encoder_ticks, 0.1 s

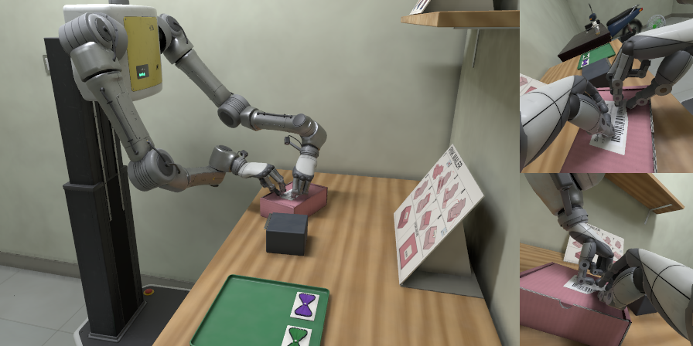R joints 24 9 -78 78 -46 -88 124, 556 22 887, 62 3 -79, 71 -46 54, 6, tips 17 39 134, 26 60 135, 7 61 135, -11 47 60. L joints 37 11 -29 68 67 -79 -51, 603 29 866, -23 -8 -97, -11 99 -5, 0, tips 19 -42 117, 20 -62 119, 7 -47 77, -11 -44 69. Torso joints 901. Base. Camera 764 -1250 1430, -20 92 -35, 98 21 -1
2324,2155,1162,2938,1519,1052,3463,6,17,39,134,26,60,135,7,61,135,-11,47,60,2467,2178,1723,2816,2812,1151,1471,0,19,-42,117,20,-62,119,7,-47,77,-11,-44,69,901,0,0,2048

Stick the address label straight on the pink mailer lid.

2307,2166,1143,2987,1510,1016,3449,7,17,38,134,26,60,135,7,61,135,-11,46,60,2474,2173,1723,2779,2818,1160,1448,9,17,-33,122,18,-69,123,7,-47,78,-11,-44,70,901,0,0,2048
